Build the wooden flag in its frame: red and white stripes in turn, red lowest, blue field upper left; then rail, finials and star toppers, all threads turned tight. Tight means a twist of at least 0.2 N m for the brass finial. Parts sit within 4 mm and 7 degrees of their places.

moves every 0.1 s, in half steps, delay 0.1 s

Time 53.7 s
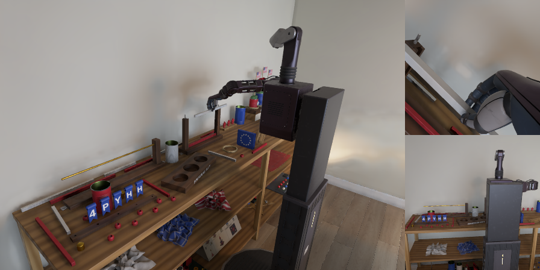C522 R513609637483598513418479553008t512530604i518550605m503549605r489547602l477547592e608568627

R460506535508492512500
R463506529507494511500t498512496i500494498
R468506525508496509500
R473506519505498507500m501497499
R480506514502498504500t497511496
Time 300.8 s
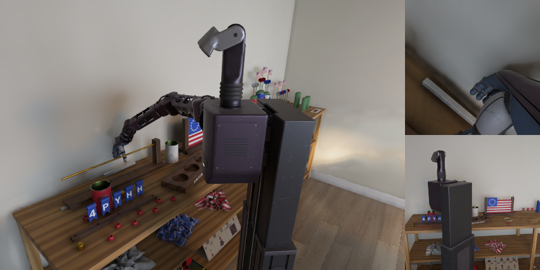C522 R395657551508599487420514558063t512502605i518577605m503577605r490577602l477578590e468574531

R502524500
hold
hold
hold
R504512494t500502500i500499500m500499500
R504526494500500498500t500508500i500496500m500497500
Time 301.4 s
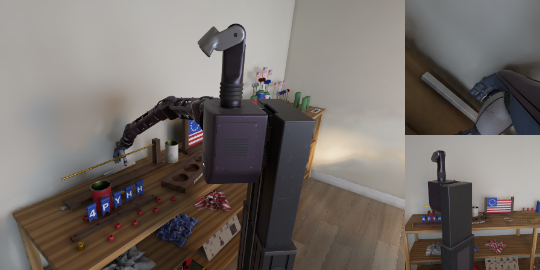C522 R395661552508599487420514558063t512502605i518577605m503577605r490577602l477578590e466578529

R504530494t501514500i500493500m500496500
R502528496500502500500t500498500i500501500m500501500
R504524496m500502500
R504518496
hold
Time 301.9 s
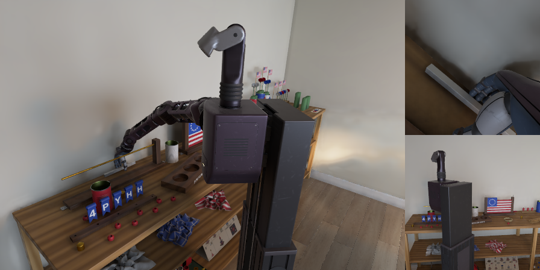C522 R395669551509599487421515559057t513506605i518575606m503576605r490577602l477578590e463584526

R502500498
hold
hold
Rt500510500i500489500m500488500r500489500l500489501
hold
Rt500510500i500489500m500488500r500489500l500487500
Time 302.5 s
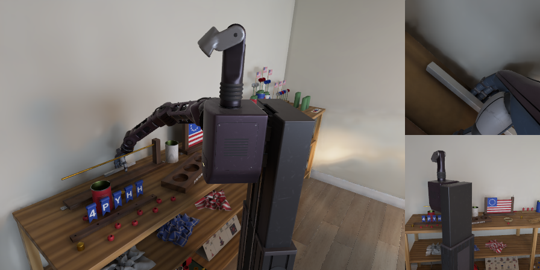C522 R395670551508599487421515559050t512508605i518570606m503570605r490571602l477571592e463585525

R502498498t500510500i500488500m500488500r500488500l500489500
Rt500510500i500488500m500489500r500488500l500490500
Rt500510500i500493500m500495500r500494500l500495500
Rt500505500i500496500m500497500r500496500l500497500
Rt500503499i500497499
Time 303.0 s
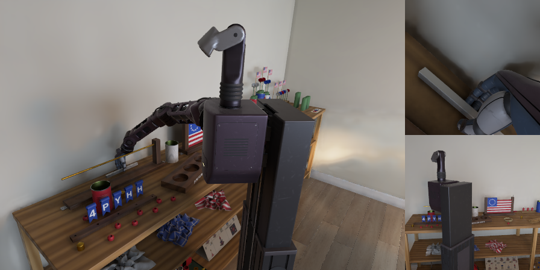C522 R395670551509599487421515559021t512522605i518555606m503555605r490556602l477557592e463585525

Rt501511497i500493498m500495499
Rt500501500i500499500m500499500
Ri500502500
Ri500503501
R502500498
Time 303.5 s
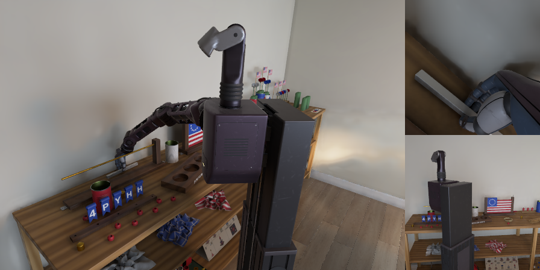C522 R395670551509599487421515559015t513526605i518553605m503553605r490554603l477556592e463585525

hold
Ri500499500
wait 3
R502500496
hold
hold
